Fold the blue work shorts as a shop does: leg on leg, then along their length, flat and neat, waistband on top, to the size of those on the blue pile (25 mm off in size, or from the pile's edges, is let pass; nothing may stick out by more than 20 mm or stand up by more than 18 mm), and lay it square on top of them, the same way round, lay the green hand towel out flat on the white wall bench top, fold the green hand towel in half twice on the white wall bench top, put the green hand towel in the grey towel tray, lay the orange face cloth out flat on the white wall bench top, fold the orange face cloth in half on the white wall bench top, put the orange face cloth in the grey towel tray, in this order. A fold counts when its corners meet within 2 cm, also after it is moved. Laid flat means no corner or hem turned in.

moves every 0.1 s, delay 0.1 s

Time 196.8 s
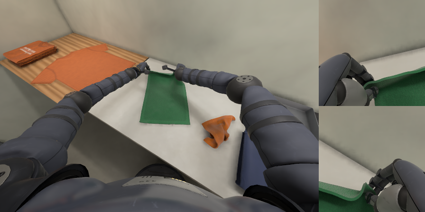C554 R531629417491590542534463586000t516546621i520563625m504559625r487555621l473557609e565566311 L480629423538583541492547412000t515455622i516442625m503446624r488449622l472448609e423582315 E506554

R502509512 L501510511
R501507508 L501506509
R500503504
hold
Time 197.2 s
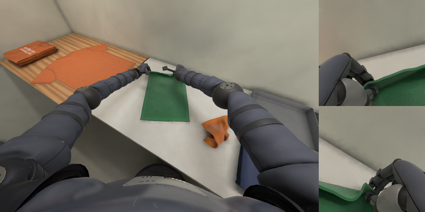C554 R531633422491590543535463586000t516546621i520563625m504559625r487555621l473557609e557570311 L480633428538583541492547412000t515455622i516442625m503446624r488449622l472448609e430579318 E506554

L500500500
hold
hold
hold
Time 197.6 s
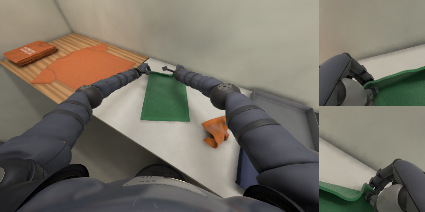C554 R531633422491590543535462586000t516546621i520563625m504559625r487555621l473557609e557570311 L480633428538583541492547412000t515455622i516442625m503446624r488449622l472448609e430579318 E506554

hold
R501500501
hold
hold
hold
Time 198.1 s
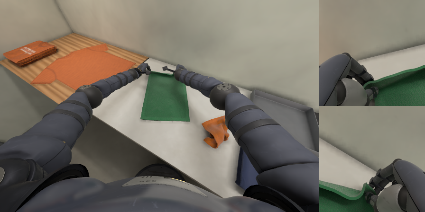C554 R532633422491590543535462586000t516546621i520563625m504559625r487555621l473557609e557571311 L480633428538583541492547412000t515455622i516442625m503446624r488449622l472448609e430579318 E506554

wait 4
R500499502499500501500t503525486m501491496 L500499500499500500500t505474485l500499500
R500498504t502516492i501484495m501494497r500503500l499502500 L500498502498500500500t503483492i503516494m501504499r500498500l500497501
R500496505t500496500i501496498m501502499r500508501l499508501 L500497504t501504500i503502499m501494501r500489500l499492501
R501496505t499487503i501499500m500503501r500508500l500508500 L500496505t500511502i503499500m501495501r500492500l500491500
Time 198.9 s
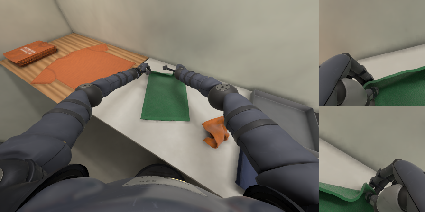C554 R531632423490590542535464586001t517545622i521563626m504559625r487556621l472558609e554571311 L480632429538584540492546411000t516455622i518442625m503445624r488448622l472446609e432576319 E506554

R501495506499500500500t498477503i500508500m500512501r501509500l500511500 L500495505t499522503i503489500m501485501r500484500l500488500
R500495506t498483503i500504501m500505501r500504500l500504500 L500493506t499515503i503495500m500495501r500496500l501494500
R500493505t499484501i500510500m500510500r500510500l500510500 L500492505t500514501i502489500m500490500r500490500l500491500
R501491504t500498500i500501500m500500499r500504500l500503500 L500490505t500502500i500498500m500499500r500498500l500496500
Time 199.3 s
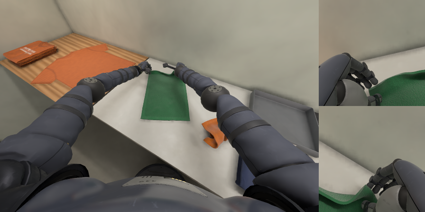C554 R532630426490591541535465587027t515525625i521567626m504568626r488565622l472568609e545573310 L480630431538584540492546411023t515473625i522435625m504435625r488435622l472435610e436571321 E506554

R501487504t501493500i500509500m500509500r500511500l500510500 L501488504t500508500i499490500m500490500r500490500l500489500
R500484504t501500500i500501500m500501500r500502500l500502500e506491503 L501484503t500501500i499498500m500498500r500497500l500496500
R500480502t500491500i500510500m500510500r500510500l500510500 L500481500t500509500i500490500m500490500r500490500l500489500
R500478498t500499500i500501500m500501500r500501500l501502500 L499478498t500502500i500499500m500498500r500498500l500498500
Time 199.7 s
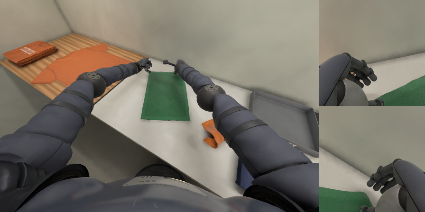C554 R532624427490591541535464587038t515520625i521573626m504573625r487574622l472576609e549568311 L481624432538584540492546411035t515478625i521428625m504428625r487428622l472426610e435565322 E506554

R500474493t500491500i500510500m500509500r500509500l501509500 L500474493499500500500t500510500i500490500m500490500r500490500l501492500
R499473489499500501500m500506500r500507500 L499473490498500500500t500508500m500492500r500492500l501494500
R500482492 L499481492i500493500m500493500
Rl500502500 Li500497500l500496499
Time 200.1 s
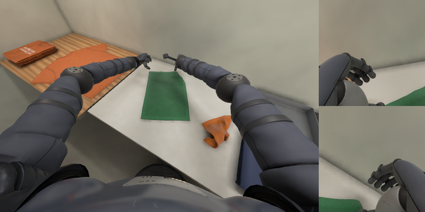C554 R532613425490591541535465587055t515512625i521582626m504582626r487583622l473585609e563560313 L480614430538584538492544411054t515487625i521419626m504418625r487418622l473417610e425561322 E506554

R500501500499500500500m500501500
hold
R500499500 Ll500499500
hold
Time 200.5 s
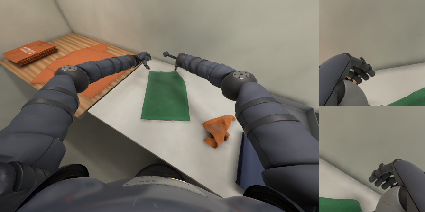C554 R532613424490591540536466587058t515511625i521583626m504583625r487584622l473586610e563560312 L480613429538584538492544410057t515489625i521417626m504417625r487416622l473414609e425561321 E506554

hold
R503498493498498499500 L500501482496499503500t500503500i500497500m500497500r500497500
R507495486496497498500 L500501464492499506500t500504500i500495500m500496500r500496500l500496500e466494490
R510492482495496498500 L500499455491499508500t500505500i500495500m500495500r500495500l500497500e466488489
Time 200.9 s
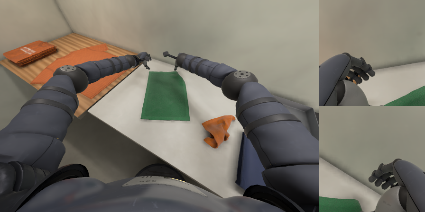C554 R533613422490592538534467588058t515511625i521583626m504583625r487584622l473586610e568557312 L480614424535587535492540409060t515491625i521416626m504416625r487415622l473414609e418560319 E506554

R509492481495495499500e528491495 L501500454491498509500t500504500i500496500m500496500r500496500e475485493
R510493482495495498500 L502504455489498509500t500506500i500495500m500495500r500495500l500496498
R510494483494495498500t500499500m500501500l500501500 L502506457488498509500m500495500r500496500l500495498
R510493483494495498500 L502508458487499510500t500507500i500494500m500493500r500494500l500493497
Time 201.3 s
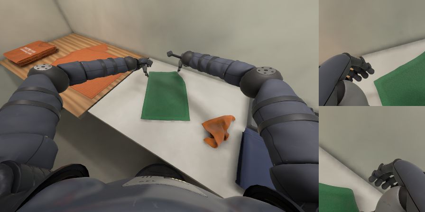C554 R537610414491595531527473592058t515511625i521583626m504583625r487584622l473586610e579553310 L480615405523595523490526404072t515496625i521409626m504410625r487409622l472409608e409555317 E506554

R510493482493495497500 L502508460487498511500i500495500r500495500l500495498e499484500
R510493482493495497500 L503508465487498511500t500507500i500493500m500493500r500493500l500494498
R511494482493495498500 L504511469488499510500
R513495480494494499500 L505519469492499506500t500505500i500495500m500495500r500494500l500496498
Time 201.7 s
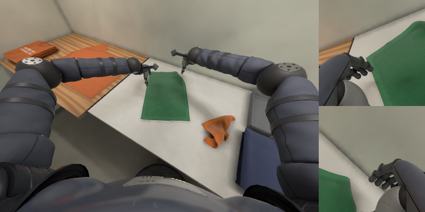C554 R541607406493598521519481596059t515510625i521583626m504584625r487584622l473587610e588549308 L480619389508600506491507401087t515504625i521402626m504402625r487402622l472401605e410550317 E506554

R514494478494494499500 L505526469t500505499i500496499m500495500r500495500l500497498
R514494477494495500500 L504534474i500496499m500495500r500495500l499496498e499515499
R512494480494495500500 L504535481m500497500e502515500
R507497489 L503524490e504512501
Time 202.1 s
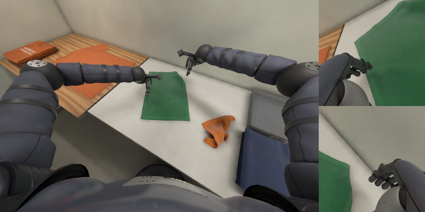C554 R547605397492599512511489599059t515510625i521583626m504584625r487584622l473587610e598546303 L482631376504600501491502400096t515510624i521399626m504396626r487396622l472399604e410556317 E506554

Ll500498499
hold
hold
hold
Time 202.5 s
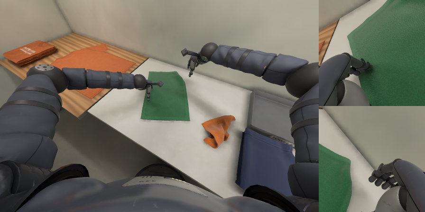C554 R548604395492599510509491599059t515510625i521583626m504584625r487584622l473587610e598545302 L483635375504600501491502400096t515510624i521398625m504396626r487395622l472397603e410557317 E506554

L500501500
L500502500
L500503500
L500503500
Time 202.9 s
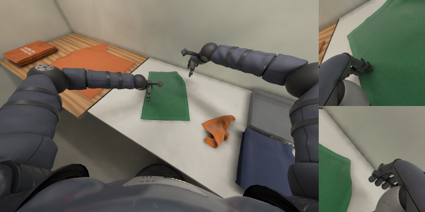C554 R548604395492599509509491599059t515510625i521583626m504584625r487584622l473587610e598545302 L483635375504600501491502400096t515510624i521398625m504396626r487395622l472397603e410557317 E506554

hold
L500502499
Lt501500500
hold
L500502500
hold
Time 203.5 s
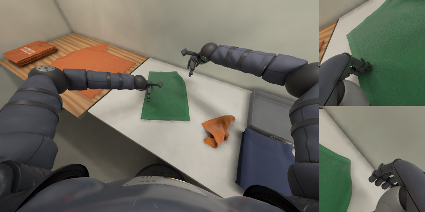C554 R548604395492599510509491599059t515510625i521583626m504584625r487584622l473587610e598545302 L483636375504600502491502400096t515511623i521398625m504396625r487395622l472397603e411558317 E506554

hold
Lt501500500
L498502499
L496502498
L492502496
L489502495
L487503495
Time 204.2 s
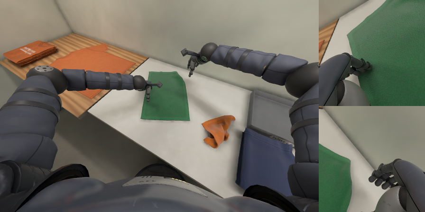C554 R548604395492599510509491599059t515510625i521583626m504584625r487584622l473587610e598545302 L481636374504600502491502400096t516510624i521398625m504395625r487395622l472397603e408558316 E506554

R500500500 L486503494
L484503493500500501500
L483503493t498500499
L481503492
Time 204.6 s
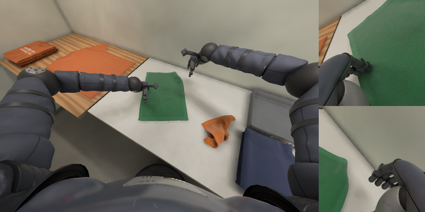C554 R548604395492599510509491599059t515510625i521583626m504584625r487584622l473587610e598545302 L475636372504600502491502400096t517510624i521397625m504395625r487395622l472397603e402557313 E506554

L481504492
L481503492m500501500
L482503493t498499500
L483504493t498497501
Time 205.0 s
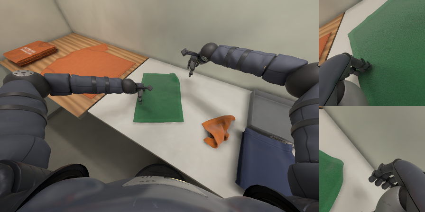C554 R548604395492599510509491599059t515510625i521583626m504584625r487584622l473587610e598545302 L468636369504600502491502400096t516510623i521397625m504395625r487395622l472397603e396557309 E506554

L484503493t499496501
L486503494t499496501i500498499
L487504495m499502500
L490504496i500497499
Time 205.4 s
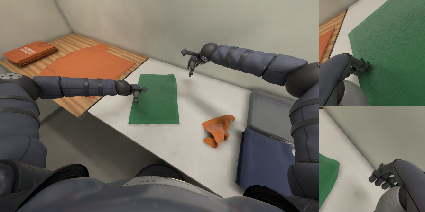C554 R548604395492599510509491599059t515510625i521583626m504584625r487584622l473587610e598545302 L462636366504600502491502400096t516507623i521398625m504395625r487395622l472397603e392557305 E506554

L492503497
L495503498t498499500i500495498
Li500498500
Li499500500
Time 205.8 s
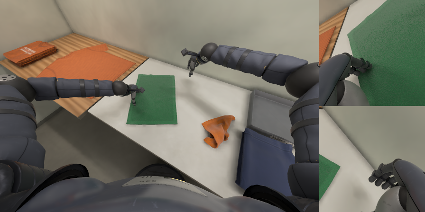C554 R548604395492599510509491599059t515510625i521583626m504584625r487584622l473587610e598545302 L460636365504600502491502400096t516507624i521396625m504396625r487395622l472397603e390557304 E506554

Li501500500m500502501
Lt497499500i500501500
hold
hold
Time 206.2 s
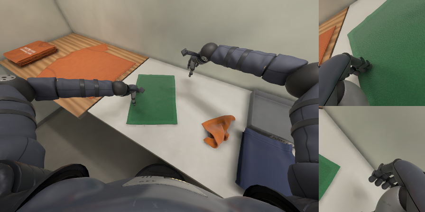C554 R548604395492599510509491599059t515510625i521583626m504584625r487584622l473587610e598545302 L460636365504600502491502400095t515507623i521396625m504396625r487395622l472397603e390557304 E506554

hold
hold
Lm499501501
Lt499499500
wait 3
Lm500501500
hold
hold
Lt500499501
R498500498i500501500m500501500r500501500 L498502500t500498501m500503500r500501500l500501500
R489500492499499500500e498494501 L498498500
R480500486498499500500t500499500l500501500 L498493500i500501501m499504500r500502500l500501501
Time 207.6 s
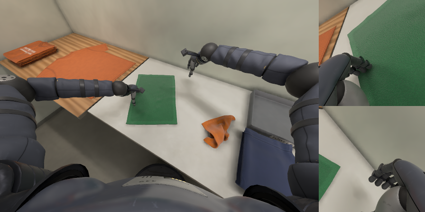C554 R547604394492599509509491599060t515510625i521584626m504584625r487585622l473587610e598544302 L460636365504600502491502400095t515506624i521396625m504396625r487395622l472398603e390557304 E506554

R476500482497499499500i500501500r500501500 L499486500l500502501
R476500480497499499500m500501500 L500481500t499500501i500504501m500502500r500503499l501504502
R477500480497499499500 L501478500t500501501l500502501
R478501481t500499500i500501500r500501500 L500477501500499499500t500496500i500505500m501505500r500503500l500499500
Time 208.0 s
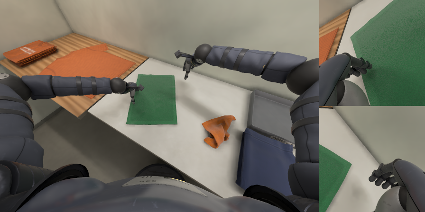C554 R538604386493600505507495600061t515509625i521585626m504585625r487585622l472588610e596542303 L460630365504600502491502400091t515506625i521399626m504400625r487398622l472401605e389553303 E506554

R478502481499499500500 L500475504t500497500i500504500r500505500l500503502e498486499
R479503482l500501500 L500472507501498499500t500493500i500508500m500505500r500506500l500505503e500485500
R482503483500499500500 L500471509501498499500t500498500i500504500m500505500l500508504e499487499
R484504484500499500500 L500472510501498499500t500493500i500508500m500505500r500505500e499489499
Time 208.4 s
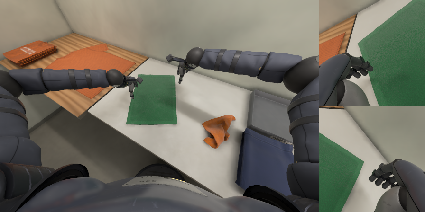C554 R528605378493600504506496600062t515508625i521585626m504586625r487586622l472589609e594542304 L460618367505600503493503400080t515500625i521406626m504405625r487404621l472404606e388548302 E506554

R485504486500499500500 L501472512501498499500t500493499i500504500m500505500r500506500e500490500
R487504488500499500500 L501475511501499499500t500498499i500504500m500505500r500506500l500504501e502489501
R493503493 L500485506t500498500i500503500m500505500r500505500
Rl500501500 Lt500497500m500502500
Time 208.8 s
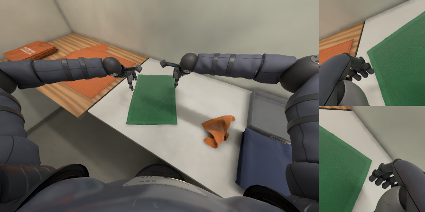C554 R522607372494600504505496600062t515508625i521585626m504586625r487586622l472589609e593542305 L460607372507600504495504400068t515495624i521411626m504411625r487411621l473411609e388544302 E506554

R500499500 Lt501485500i500507500m500503500r500502500
Rl500499500 Lt500496500i500501500
L500500500t500488499i500507499m500504499
Lt499507500i500497500m500499500l500498499
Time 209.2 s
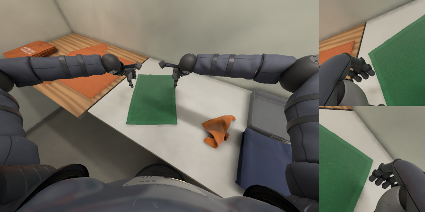C554 R522607372493600504505496600062t515508625i521585626m504586625r487586622l473587610e593542305 L460607372507600504495504400056t515486625i521416626m504415625r487413621l473415610e388544302 E506554

hold
Rl499504499 Lt500509500
Rl500502499 Ll499498499
hold
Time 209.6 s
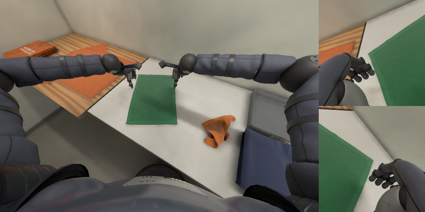C554 R522607372493600504505496600062t515508625i521585626m504586625r487586622l473586610e593542305 L460607372507600504495504400063t515492624i521414626m504413625r487413621l474416611e388544302 E506554

Rl500502499
hold
hold
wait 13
R497511499 L502511501t500499500i500499500l499494498
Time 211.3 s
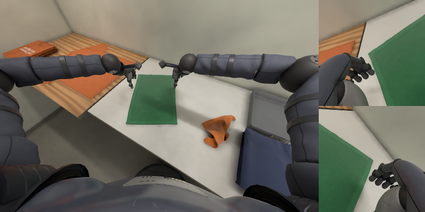C554 R522607372493600504505496600062t515508625i521585626m504586625r487586622l474584610e593542305 L460607372507600504495504400064t515493624i521414626m504413625r487413621l474417611e388544302 E506554

R495521499t500498500i500501500 L503521501500499499500r500501500l499495498
R494527499501499501500t500503500i500499500m500498500e494513504 L503526502i500501500m500501500
R494526500t500501500m500499500r500499500l499503499 L503525503t500499500i500502500m500502500
R495526499t500506500i500497500m500498500 L503525502t500495500i500501500m500501500r500501500
